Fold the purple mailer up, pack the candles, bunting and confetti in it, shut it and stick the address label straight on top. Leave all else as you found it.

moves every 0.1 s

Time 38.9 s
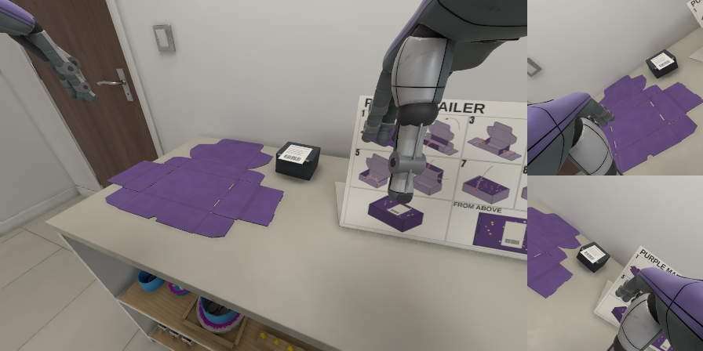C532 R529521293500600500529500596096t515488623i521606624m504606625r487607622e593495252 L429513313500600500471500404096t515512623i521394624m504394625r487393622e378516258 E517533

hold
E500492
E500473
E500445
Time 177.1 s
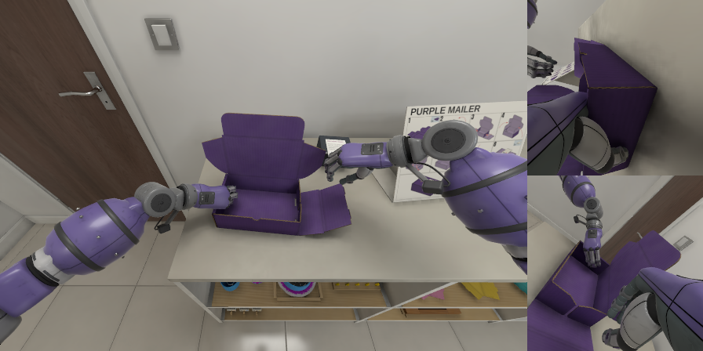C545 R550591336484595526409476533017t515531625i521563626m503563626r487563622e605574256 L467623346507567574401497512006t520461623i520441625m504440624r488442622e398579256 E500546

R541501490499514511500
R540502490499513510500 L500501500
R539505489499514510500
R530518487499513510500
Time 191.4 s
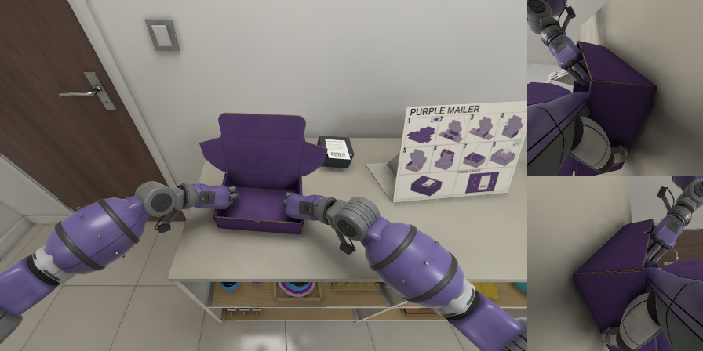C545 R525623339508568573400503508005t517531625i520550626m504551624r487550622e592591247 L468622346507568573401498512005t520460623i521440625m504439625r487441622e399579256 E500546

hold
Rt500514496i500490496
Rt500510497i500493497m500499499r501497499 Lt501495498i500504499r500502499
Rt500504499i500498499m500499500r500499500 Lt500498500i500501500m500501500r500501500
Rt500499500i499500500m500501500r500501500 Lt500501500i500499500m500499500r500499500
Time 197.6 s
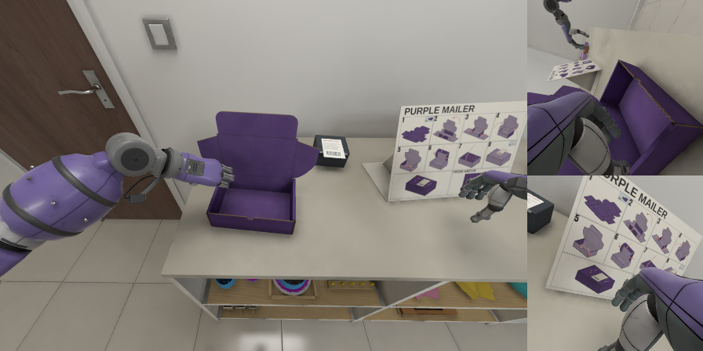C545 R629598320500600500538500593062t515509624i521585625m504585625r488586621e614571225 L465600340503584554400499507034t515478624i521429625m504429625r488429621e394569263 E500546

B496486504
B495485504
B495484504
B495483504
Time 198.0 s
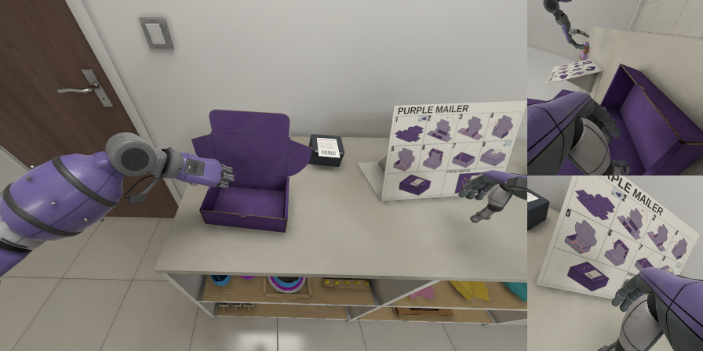C545 R629598320500600500538500593062t515509624i521585625m504585625r488586621e614571226 L465600340503584554400499507034t515478624i521429625m504429625r488429621e394569263 E500546

B495482504
B495481505
B494479505
B494478505
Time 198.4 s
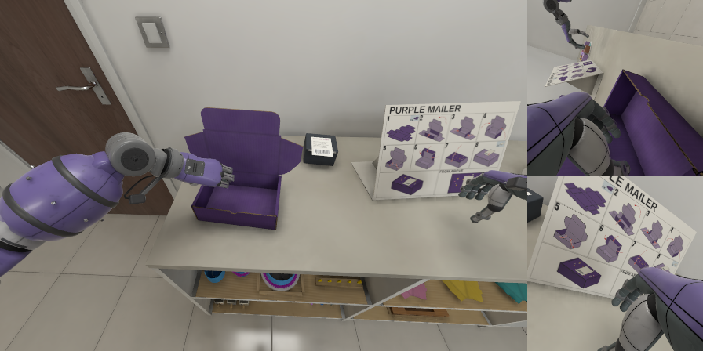C545 R629598320500600500538500593062t515509624i521585625m504585625r488586621e616571225 L465600340503584554400499507034t515478624i521429625m504429625r488429621e395569262 E500546

B493477506
B493476506
B493475506
B493474506
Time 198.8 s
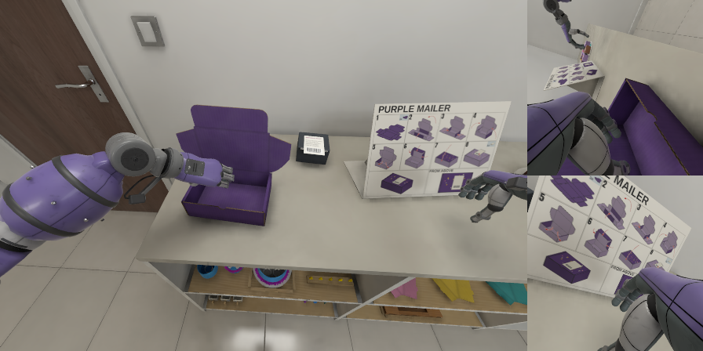C545 R629598320500600500538500593062t515509624i521585625m504585625r488586621e614571226 L465599340503584554400499507034t515478624i521429625m504429625r488429621e394569263 E500546

B492473507
B492472507
B492472507
R500500500 B491470508
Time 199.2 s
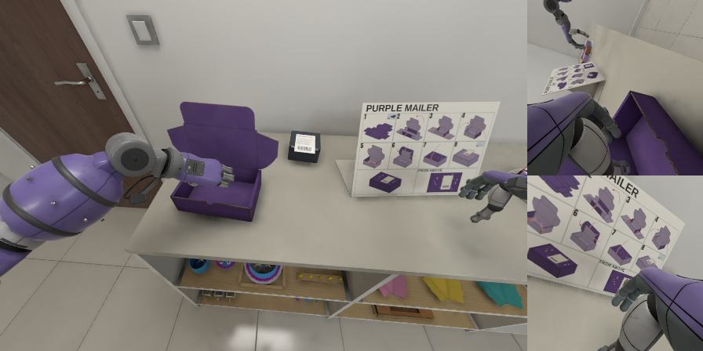C545 R629598320500600500538500593062t515509624i521585625m504585625r488586621e615571226 L466600340503584554400499507034t515478624i521429625m504429625r488429621e394569263 E500546

B491469508
B491468508
B491468507
B490467508
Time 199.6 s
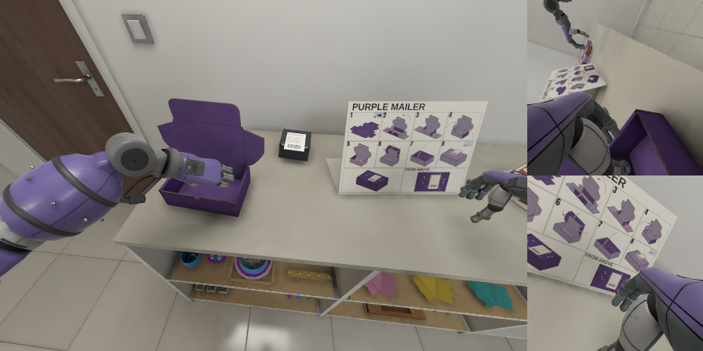C545 R629598320500600500538500593062t515509624i521585625m504585625r488586621e614571226 L465600340503584554400499507034t515478624i521429625m504429625r488429621e394569263 E500546

B490466509
B490466509
B490464509
B490465508
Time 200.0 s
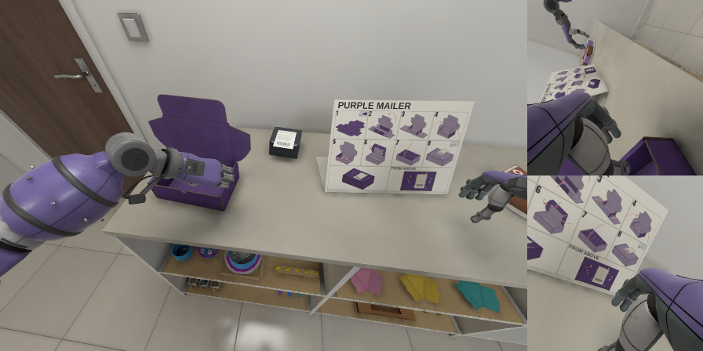C545 R629598320500600500538500593062t515509624i521585625m504585625r488586621e614571226 L465600340503584554400499507034t515478624i521429625m504429625r488429621e394569263 E500546

B490464509
B489462509
B489462509
B489462509
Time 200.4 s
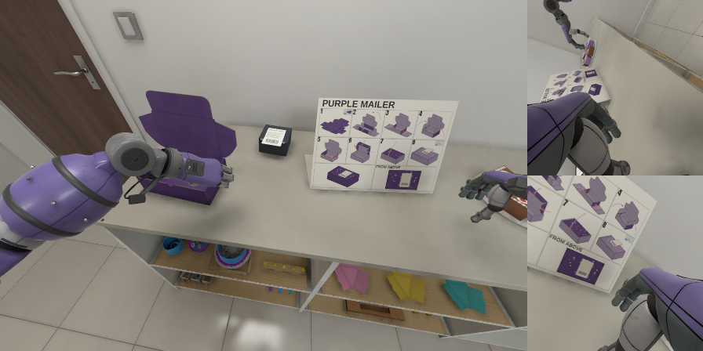C545 R629598320500600500538500593062t515509624i521585625m504585625r488586621e614571226 L465599340503584554400499507034t515478624i521429625m504429625r488429621e394569263 E500546

B489461510
B489461510
B489461510
B489460510
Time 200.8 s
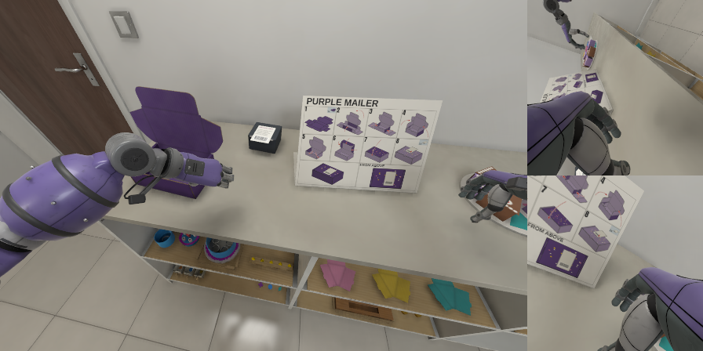C545 R629598320500600500538500593062t515509624i521585625m504585625r488586621e614571225 L465600340503584554400499507034t515478624i521429625m504429625r488429621e394569263 E500546

B489460510
B488460510
B488460510
B488459510
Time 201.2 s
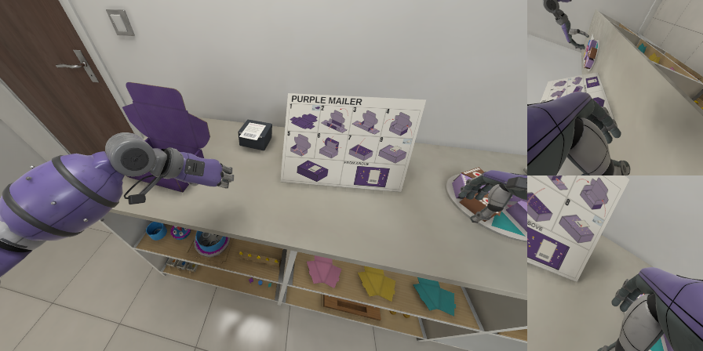C545 R629598320500600500538500593062t515509624i521585625m504585625r488586621e615571225 L465600340503584554400499507034t515478624i521429625m504429625r488429621e394569263 E500546

B489459510
B489460510
B489460510
B488459510
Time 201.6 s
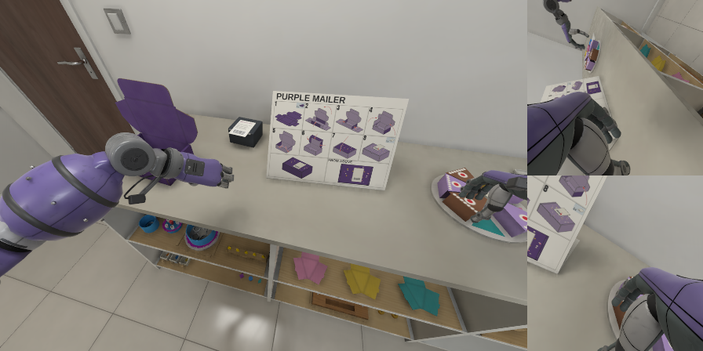C545 R629598320500600500538500593062t515509624i521585625m504585625r488586621e615571225 L465600340503584554400499507034t515478624i521429625m504429625r488429621e394569263 E500546

B488459510
B488459510
B488459510
B489459510
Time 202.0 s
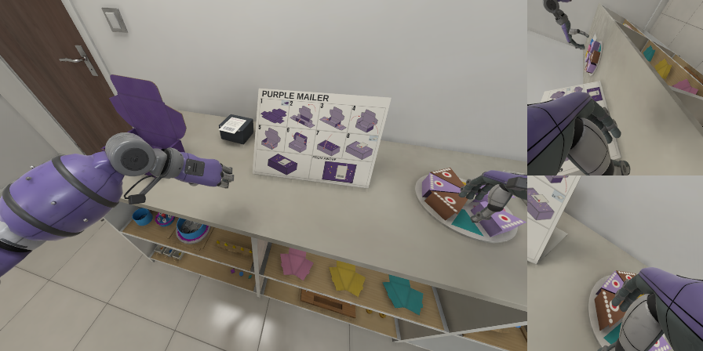C545 R629598320500600500538500593062t515509624i521585625m504585625r488586621e616571225 L465600340503584554400499507034t515478624i521429625m504429625r488429621e396569262 E500546

B489460510
B488460510
B488460510
B489460510
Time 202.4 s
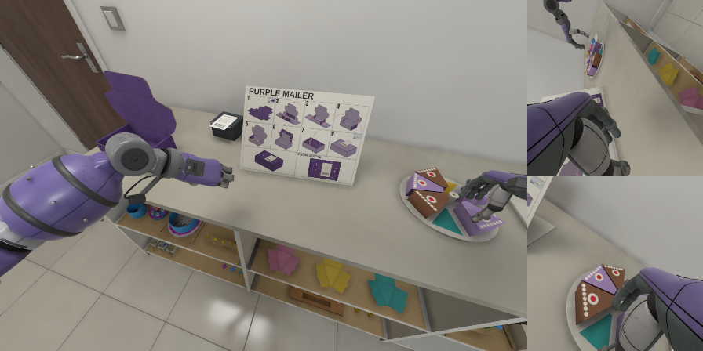C545 R629598320500600500538500593062t515509624i521585625m504585625r488586621e615571225 L466600340503584554400499507034t515478624i521429625m504429625r488429621e394569263 E500546

B489461510
B489461510
B489462509
B489462509
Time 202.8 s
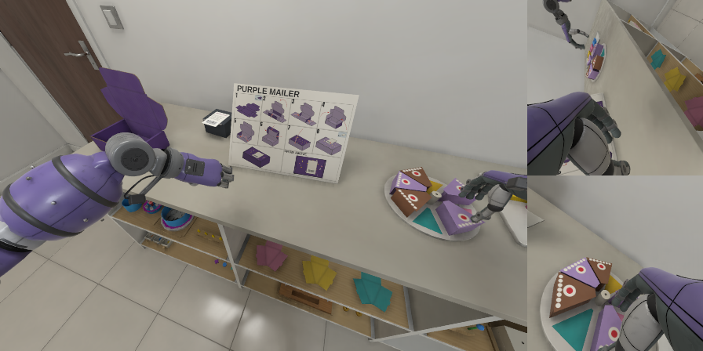C545 R629598320500600500538500593062t515509624i521585625m504585625r488586621e615571225 L465600340503584554400499507034t515478624i521429625m504429625r488429621e394569263 E500546

B490463509
B490463510
B490464509
B489464509
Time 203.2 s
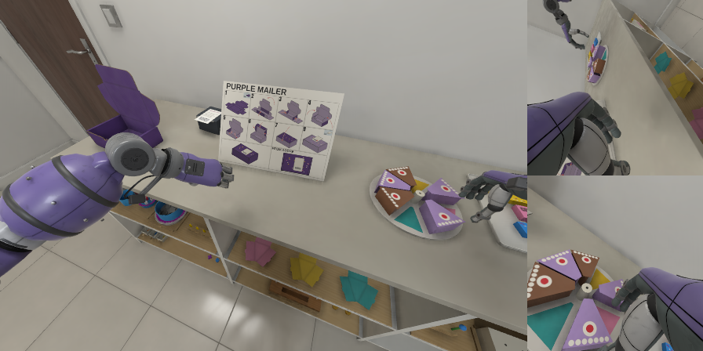C545 R629598320500600500538500593062t515509624i521585625m504585625r488586621e616571225 L465600340503584554400499507034t515478624i521429625m504429625r488429621e396569262 E500546

B490465508
B490466508
B490466509
B491467509
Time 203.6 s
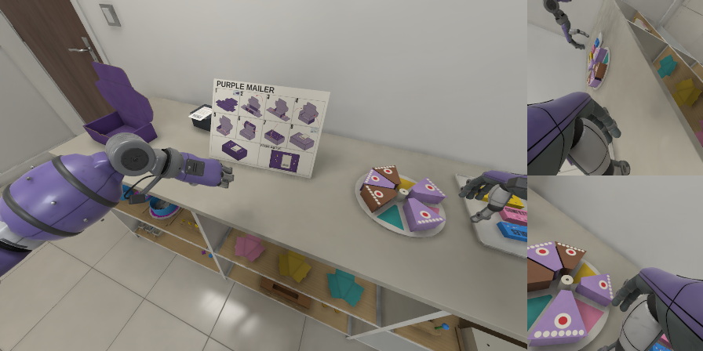C545 R629598320500600500538500593062t515509624i521585625m504585625r488586621e614571225 L465600340503584554400499507034t515478624i521429625m504429625r488429621e394569263 E500546

B491468508
B491469507
B491470507
B492471507
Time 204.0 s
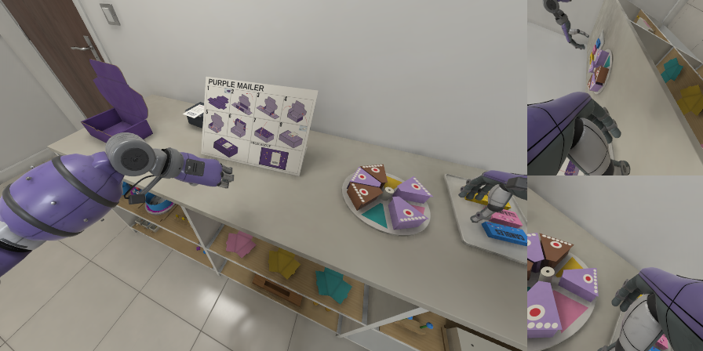C545 R629598320500600500538500593062t515509624i521585625m504585625r488586621e616571225 L465600340503584554400499507034t515478624i521429625m504429625r488429621e395569262 E500546

B492471507
B492472507
B492473507
B492474507
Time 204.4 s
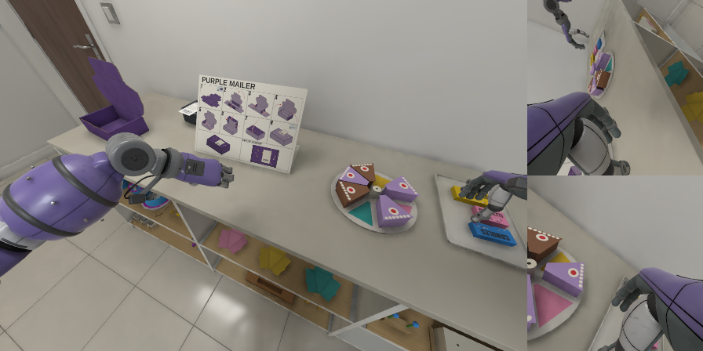C545 R629598320500600500538500593062t515509624i521585625m504585625r488586621e614571225 L465600340503584554400499507034t515478624i521429625m504429625r488429621e394569263 E500546

B493475506
B493476506
B494478506
B494479505
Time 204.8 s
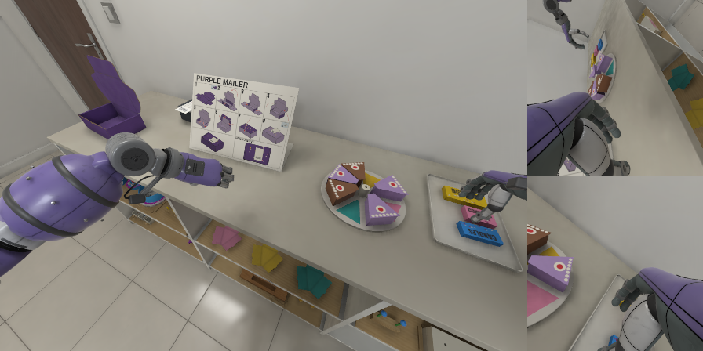C545 R629598320500600500538500593062t515509624i521585625m504585625r488586621e614571226 L465599340503584554400499507034t515478624i521429625m504429625r488429621e394569263 E500546

B494480505
B494481505
B495482504
B495482504
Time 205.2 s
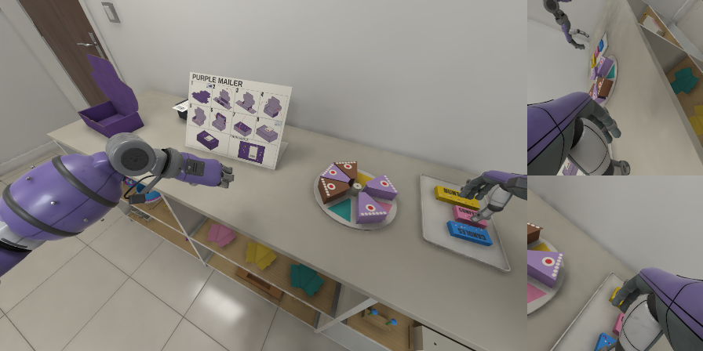C545 R629598320500600500538500593062t515509624i521585625m504585625r488586621e614571226 L465599340503584554400499507034t515478624i521429625m504429625r488429621e394569263 E500546

B495484504
B496485504
B496487503
B496488503
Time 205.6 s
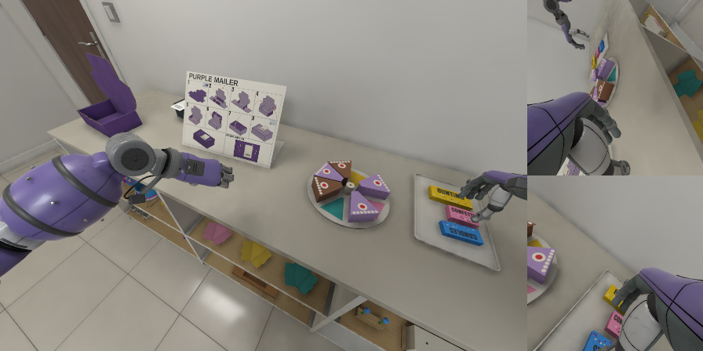C545 R629598320500600500538500593062t515509624i521585625m504585625r488586621e614571225 L465600340503584554400499507034t515478624i521429625m504429625r488429621e394569263 E500546

B497489503
B497490503
B498491502
B498492502
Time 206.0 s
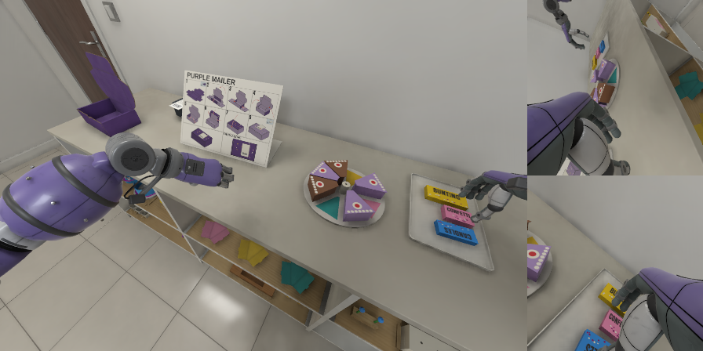C545 R629598320500600500538500593062t515509624i521585625m504585625r488586621e614571226 L465600340503584554400499507034t515478624i521429625m504429625r488429621e394569263 E500546

B498494501
B498496501
B499497501
hold
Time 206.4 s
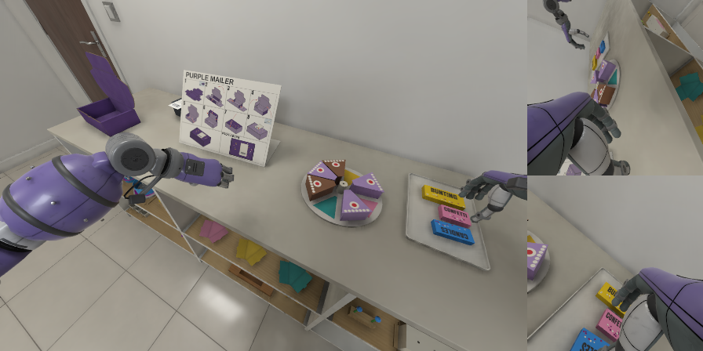C545 R629598320500600500538500593062t515509624i521585625m504585625r488586621e614571226 L465599340503584554400499507034t515478624i521429625m504429625r488429621e394569263 E500546

B500499500
hold
hold
R501501500501493497500t500499500i500502500m500501500r500501500
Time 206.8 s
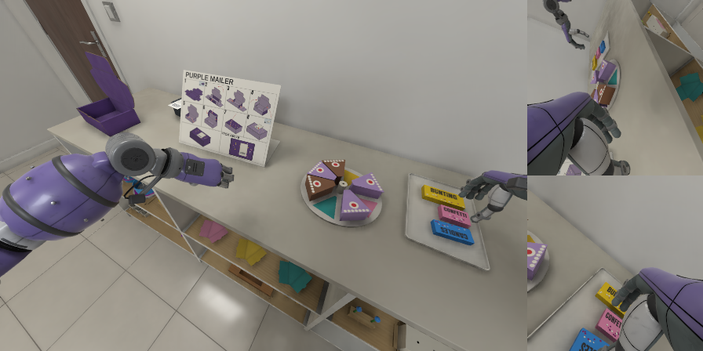C545 R629598320501600500536500593062t515509624i521585625m504585625r488586621e614571225 L465600340503584554400499507034t515478624i521429625m504429625r488429621e394569263 E500546

R502502501502487493500t500493500i500507500m500507500r500507500
R504504502503485492500t500488500i500512500m500511500r500511500
R505505503503485492500r500510500
R506506503503485491500
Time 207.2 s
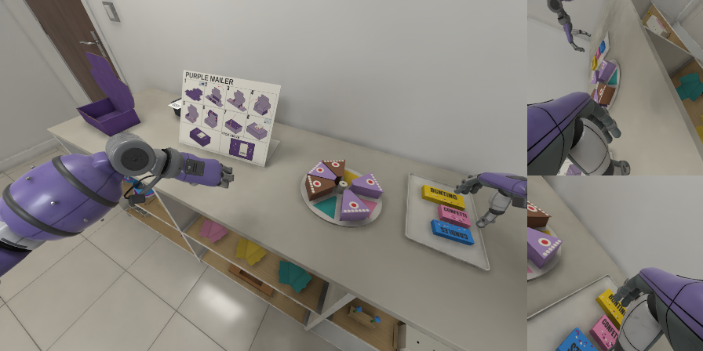C545 R631600321511599505517493598082t515499625i521596625m504595626r487595621e615571223 L465600340503584554400499507034t515478624i521429625m504429625r488429621e394569263 E500546

R506506503503485492500
R506506502503484492500
R506506502503485492500
R507506503503485492500
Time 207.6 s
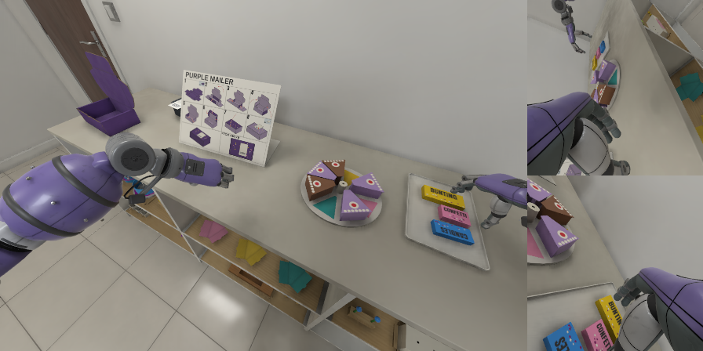C545 R634603322522596514489488599085t515496624i521597625m504596625r487597621e615570220 L465600340503584554400499507034t515478624i521429625m504429625r488429621e394569263 E500546

R507506503502485492500
R506506502502485492500
R506505502503484492500
R506504502503484493500
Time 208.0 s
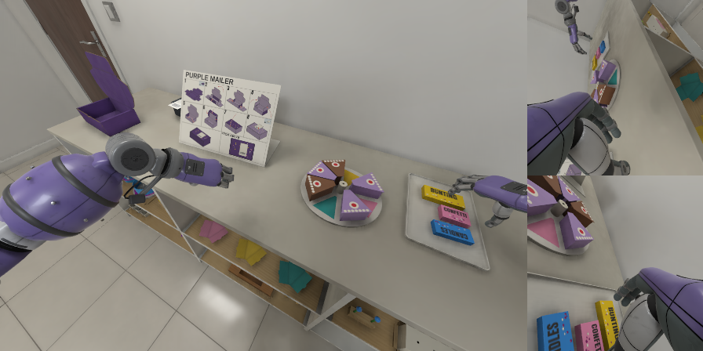C545 R637605324529593524464487593085t515496624i521597625m504596625r487597621e616568220 L465600340503584554400499507034t515478624i521429625m504429625r488429621e394569263 E500546

R506504502503485493500
R506505502503485492500
R506505503503484492500
R506504503502484492500
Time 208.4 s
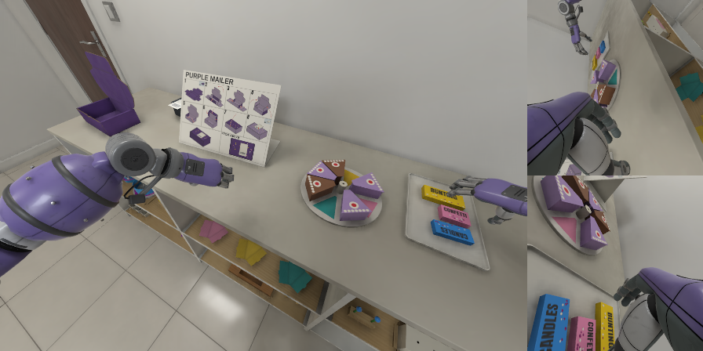C545 R640607325532588534445488583085t515496624i521597625m504596625r487597621e616568221 L465600340503584554400499507034t515478624i521429625m504429625r488429621e394569263 E500546

R507503503502484492500
R507504503503484493500
R508504503503485493500
R508505503503485493500
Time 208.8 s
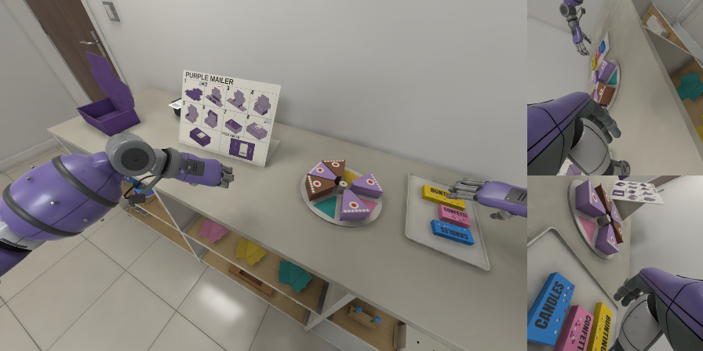C545 R643608327532582547424493564085t515496624i521597625m504596625r487597621e616569225 L465600340503584554400499507034t515478624i521429625m504429625r488429621e394569263 E500546

R507506503502484492500
R507508504503484492500
R506508503503486493500
R503506502502491496500
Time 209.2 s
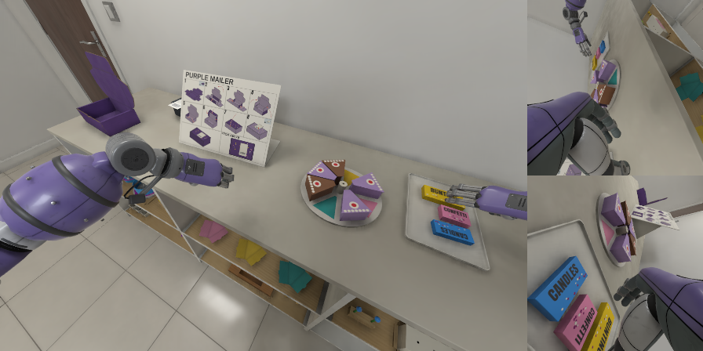C545 R646611329529577557411499546085t515496624i521597625m504596625r487597621e615569232 L465600340503584554400499507034t515478624i521429625m504429625r488429621e394569263 E500546

hold
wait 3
R501500500
hold
hold
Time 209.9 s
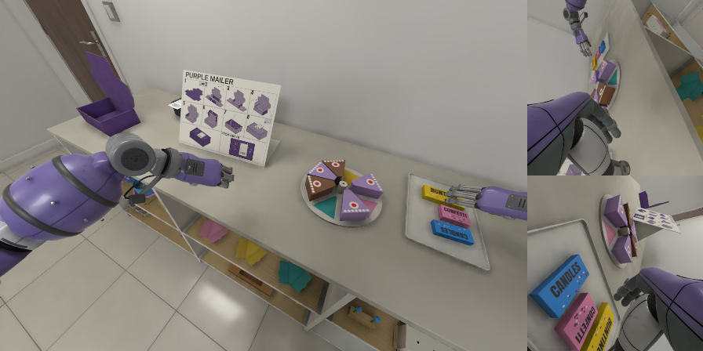C545 R646612329528577558410500545085t515496624i521597625m504596625r487597621e615569233 L465600340503584554400499507034t515478624i521429625m504429625r488429621e394569263 E500546

hold
R499517501
R497532502500501500500
R497533502
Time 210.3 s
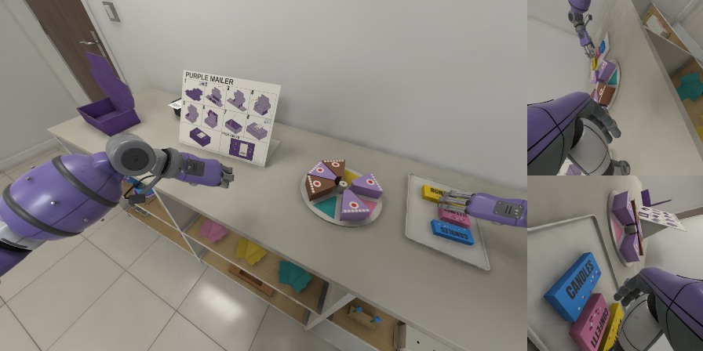C545 R645620330529577558411499545085t515496624i521597625m504596625r487597621e613572235 L465600340503584554400499507034t515478624i521429625m504429625r488429621e394569263 E500546

R499524501
R500513500
hold
hold
Rt500503500i500497500m500497500r500496500
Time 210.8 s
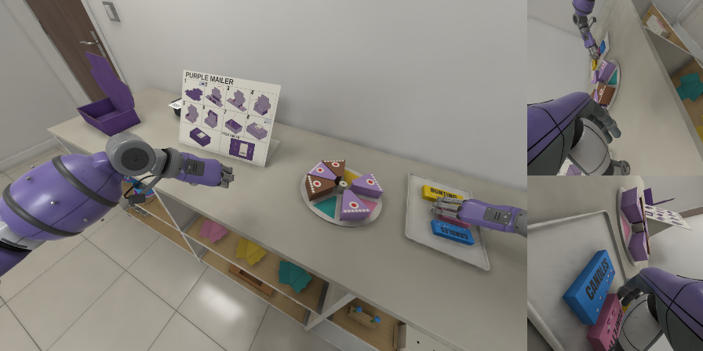C545 R645625330529577558411499545085t515496624i521597625m504596625r487597621e611575237 L465600340503584554400499507034t515478624i521429625m504429625r488429621e394569263 E500546

Rt500505500i500495500m500495500r500494500
Rt500505500i500495500
Rt500505500i500495500m500495500r500494500
Rt500505500i500495500m500495500r500494500
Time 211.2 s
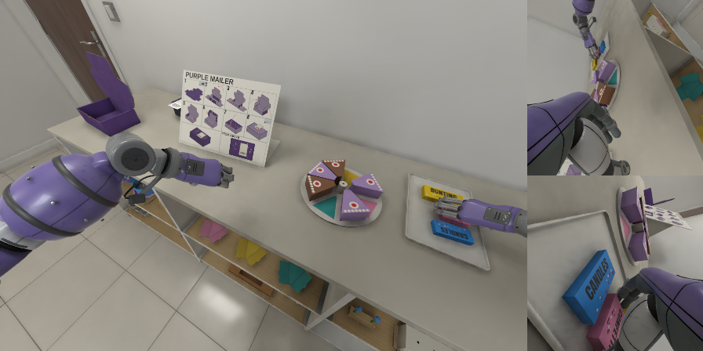C545 R645625330529577558411500545075t515502624i521591625m504591625r487591621e611575237 L465600340503584554400499507034t515478624i521429625m504429625r488429621e394569263 E500546

Ri500495500m500495500r500494500
Rt500504500i500495500m500495500r500495500
Rt500499500i500495500m500495500r500495500
Rt500502500i500499500m500500499
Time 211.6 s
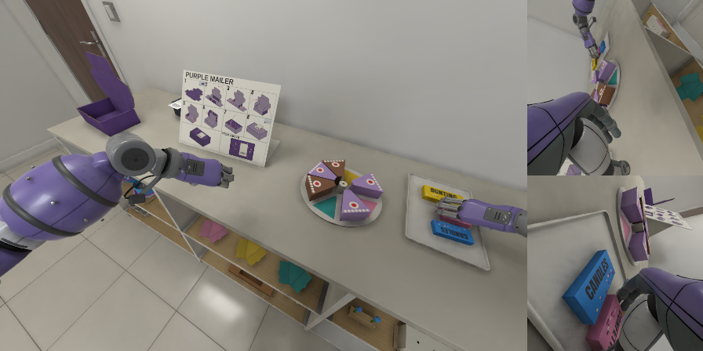C545 R645625330529577558411500545067t515504624i521587625m504586626r488584621e611575237 L465600340503584554400499507034t515478624i521429625m504429625r488429621e394569263 E500546

Rt500508500i500498500m500500499
Rt500514500i500497500m500500499
Rt500513500i500494500m500497500
Rt500512500i500492500m500495500r500499500
Ri499491500m500494500
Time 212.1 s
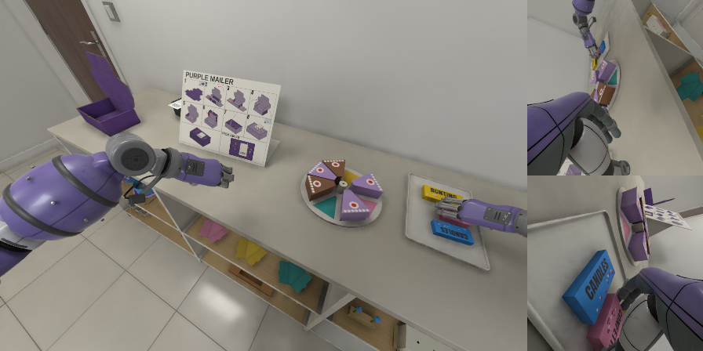C545 R645625330529577558411500545065t515507624i521587625m504587625r488581621e611575237 L465600340503584554400499507034t515478624i521429625m504429625r488429621e394569263 E500546

Rt501511500
hold
hold
R500487501
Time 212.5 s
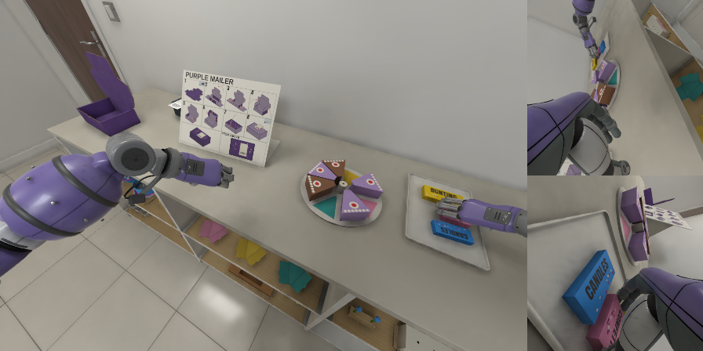C545 R645625330529577558411500545065t515506625i521586625m504586625r488581621e611575237 L465600340503584554400499507034t515478624i521429625m504429625r488429621e394569263 E500546

R501476504
R503479517500501500500
R504489531500502500500
R505495538500503500500
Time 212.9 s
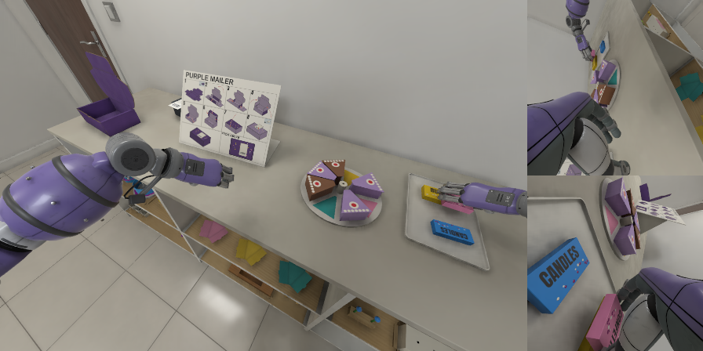C545 R647617339530577557412499547065t515506625i521586625m504586625r488581621e612571243 L465600340503584554400499507034t515478624i521429625m504429625r488429621e394569263 E500546

R505498537
R503499524500501500500
hold
hold
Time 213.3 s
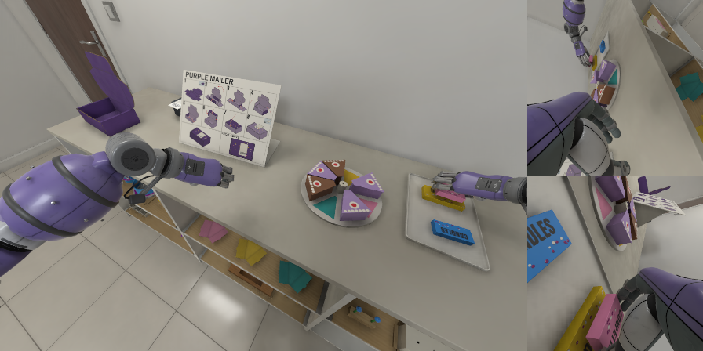C545 R648617347531577556413500548065t515506625i521586625m504586625r488581621e609567257 L465600340503584554400499507034t515478624i521429625m504429625r488429621e394569263 E500546

hold
R500504502
R500508503
R500509502
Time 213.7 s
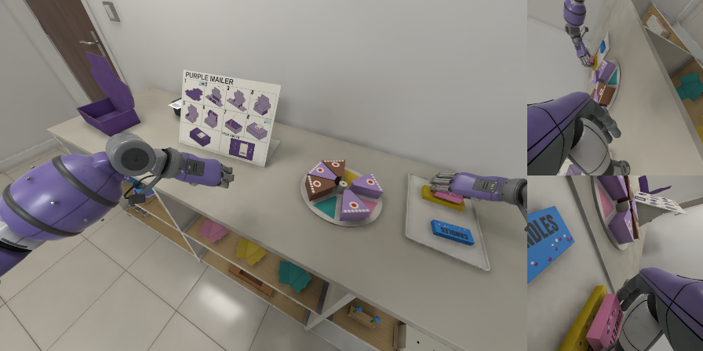C545 R648619348531577556413500548065t515506625i521586625m504586625r488581621e608567259 L465600340503584554400499507034t515478624i521429625m504429625r488429621e394569263 E500546

R501507500t499509500i500494500m500497500
R500504500t500503500i500498500m500499500
Rt500499500i500501500m500501500r500501500
Rt500499500m500501500r500502500
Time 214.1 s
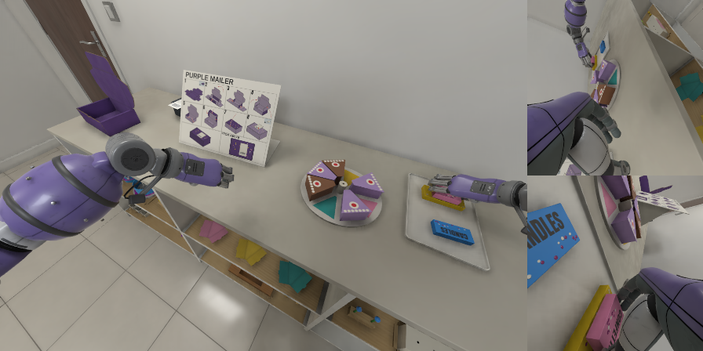C545 R648621348531577556413500548068t515505624i521587625m504587625r488581621e607566260 L465600340503584554400499507034t515478624i521429625m504429625r488429621e394569263 E500546

Rt500498500i500502500m500502500r500503500
Rt500498500i500503500m500503500r500503500
Rt500494500i500506500m500506500r500507500
Rt500494500i500507500m500507500r500513500
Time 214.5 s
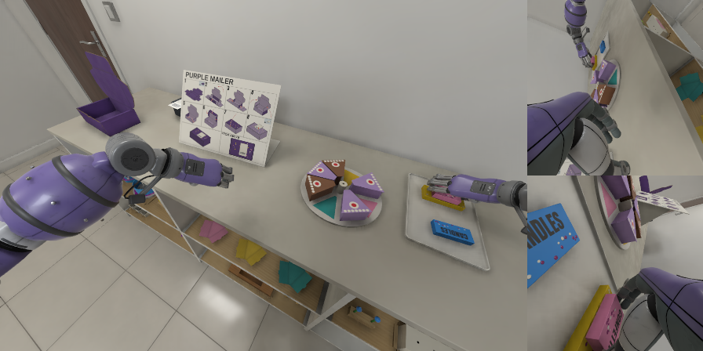C545 R648621348531577556413500549076t515501625i521592625m504592625r488587621e607566260 L465600340503584554400499507034t515478624i521429625m504429625r488429621e394569263 E500546

hold
hold
hold
hold
R500489500
